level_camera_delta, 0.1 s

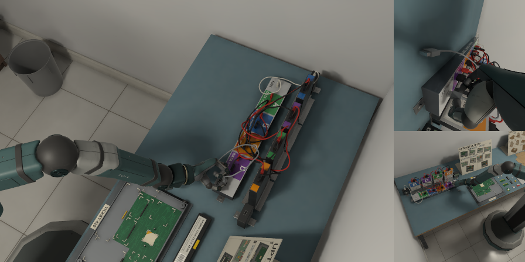R -2 1375 498, 74 54 -40, 47 1 88, 4, tips 18 33 107, 18 59 108, 7 45 65. Base. Camera 1431, -7 89 45, 100 7 0

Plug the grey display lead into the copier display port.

R501498500500500500496t500504499i501496498m500500500 B500500500
